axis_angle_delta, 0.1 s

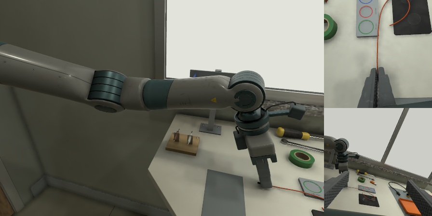R 508 -449 287, 87 49 -7, 49 -83 25, 128. L 761 -159 18, 29 -23 -93, -62 -78 0, 4. Camera 364 -347 407, 41 79 -46, 89 -46 0

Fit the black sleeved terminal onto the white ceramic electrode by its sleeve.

right position: 0.0 0.0 0.0; rotation: -0.82 -0.55 -0.16 0.1
left position: -1.2 1.2 2.3; rotation: -0.13 -0.93 -0.35 2.2; gripper: 0.0
